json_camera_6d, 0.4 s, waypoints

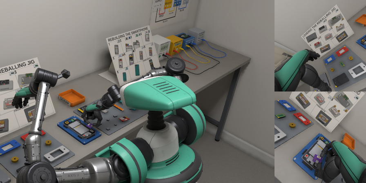R -221 162 1667, -14 92 37, -87 -29 40, 9, tips 17 29 107, 18 63 108, 7 44 65, -10 41 58, -22 40 53. L -397 73 1319, -12 86 50, 75 41 -51, 96, tips 15 12 123, 21 -106 124, 4 -106 125, -13 -107 122, -28 -104 102. Base. Camera 1055, 12 -86 -50
{"right": {"position": [-0.221, 0.162, 1.667], "rotation": [-0.472, 0.269, -0.840, -0.871, -0.289, 0.397], "gripper": 0.009, "thumb": [0.017, 0.029, 0.107], "index": [0.018, 0.063, 0.108], "middle": [0.007, 0.044, 0.065], "ring": [-0.010, 0.041, 0.058], "little": [-0.022, 0.040, 0.053]}, "left": {"position": [-0.397, 0.073, 1.319], "rotation": [0.646, -0.315, 0.695, 0.754, 0.409, -0.514], "gripper": 0.096, "thumb": [0.015, 0.012, 0.123], "index": [0.021, -0.106, 0.124], "middle": [0.004, -0.106, 0.125], "ring": [-0.013, -0.107, 0.122], "little": [-0.028, -0.104, 0.102]}, "base": [0.000, 0.000, 0.000]}

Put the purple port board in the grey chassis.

{"right": {"position": [-0.229, 0.187, 1.670], "rotation": [-0.626, 0.195, -0.755, -0.767, -0.326, 0.552], "gripper": 0.000, "thumb": [0.017, 0.032, 0.105], "index": [0.018, 0.059, 0.106], "middle": [0.006, 0.044, 0.065], "ring": [-0.010, 0.041, 0.058], "little": [-0.021, 0.040, 0.053]}, "left": {"position": [-0.397, 0.073, 1.319], "rotation": [0.645, -0.316, 0.695, 0.754, 0.409, -0.514], "gripper": 0.096, "thumb": [0.015, 0.012, 0.123], "index": [0.021, -0.106, 0.124], "middle": [0.004, -0.106, 0.125], "ring": [-0.013, -0.107, 0.122], "little": [-0.028, -0.104, 0.102]}, "base": [0.000, 0.000, 0.000]}
